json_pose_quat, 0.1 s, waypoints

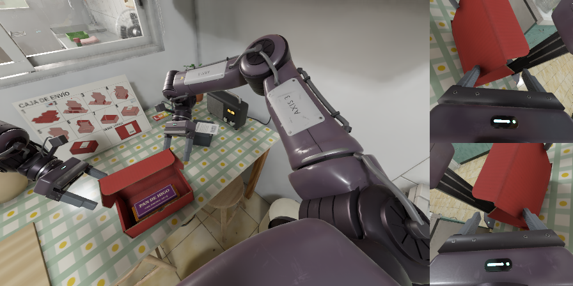R 484 -127 170, -58 55 -59, 81 43 -40, 95. L 479 100 173, -56 -57 -60, -83 39 40, 95. Base. Camera 124 -46 592, 57 -39 -72, -56 -83 0
{"right": {"position": [0.484, -0.127, 0.170], "rotation": [0.447, -0.532, -0.717, -0.054], "gripper": 0.095}, "left": {"position": [0.479, 0.100, 0.173], "rotation": [0.446, 0.547, -0.706, 0.061], "gripper": 0.095}, "base": [0.000, 0.000, 0.000]}

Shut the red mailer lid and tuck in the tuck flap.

{"right": {"position": [0.476, -0.121, 0.205], "rotation": [0.472, -0.568, -0.674, 0.011], "gripper": 0.082}, "left": {"position": [0.471, 0.094, 0.207], "rotation": [0.474, 0.584, -0.659, -0.005], "gripper": 0.082}, "base": [0.000, 0.000, 0.001]}
